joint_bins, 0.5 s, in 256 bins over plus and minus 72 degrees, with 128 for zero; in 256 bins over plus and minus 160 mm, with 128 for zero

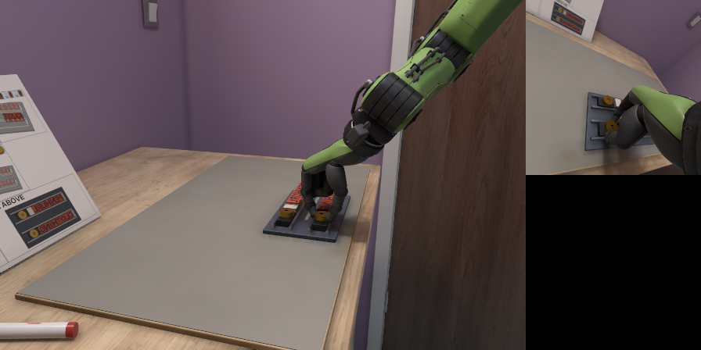R joints -24 39 111 -93 106, 280 -440 43, 1 1 -100, -2 -100 -1, 9, tips 15 30 124, 15 64 125, 7 44 66, -10 41 59. Torso joints 887. Base. Camera 847 -31 320, -69 -67 -29, -70 72 0

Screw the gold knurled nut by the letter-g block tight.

134 125 125 118 136 0 128 124 130 127 132 130 128 128 127 128 129 126 128 128 128 128
